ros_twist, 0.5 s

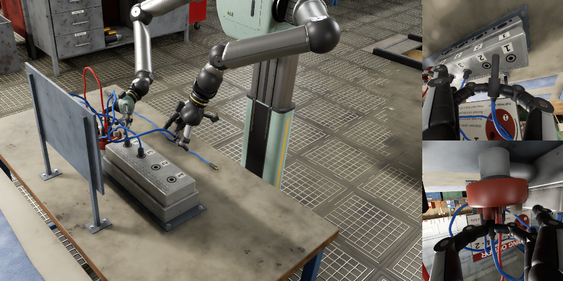R 634 -174 989, 89 40 -22, -40 91 1, 7, tips 0 -15 128, 23 77 145, 0 10 131, -23 78 145. L 602 212 1091, 37 -21 -90, 47 88 -1, 13, tips 0 19 128, 23 -85 142, 0 -13 131, -23 -77 146. Base. Camera 1306 1122 1838, -58 -61 -54, -75 66 5

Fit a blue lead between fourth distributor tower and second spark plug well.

right_twist: {linear: {x: 0.002, y: -0.001, z: 0.013}, angular: {x: 0.00, y: 0.01, z: 0.00}}
right_gripper: {position: 0.000}
right_thumb: {thumb_x: 0.000, thumb_y: -0.002, thumb_z: 0.002}
right_index: {index_x: 0.000, index_y: 0.000, index_z: 0.000}
right_middle: {middle_x: 0.000, middle_y: 0.004, middle_z: 0.007}
right_ring: {ring_x: 0.000, ring_y: 0.000, ring_z: 0.000}
left_twist: {linear: {x: 0.001, y: -0.001, z: 0.000}, angular: {x: 0.00, y: 0.00, z: 0.00}}
left_gripper: {position: 0.000}
left_thumb: {thumb_x: 0.000, thumb_y: 0.000, thumb_z: 0.000}
left_index: {index_x: 0.000, index_y: 0.000, index_z: 0.000}
left_middle: {middle_x: 0.000, middle_y: 0.000, middle_z: 0.000}
left_ring: {ring_x: 0.000, ring_y: -0.002, ring_z: -0.002}
cmd_vel: {linear: {x: 0.000, y: 0.000}, angular: {z: 0.000}}
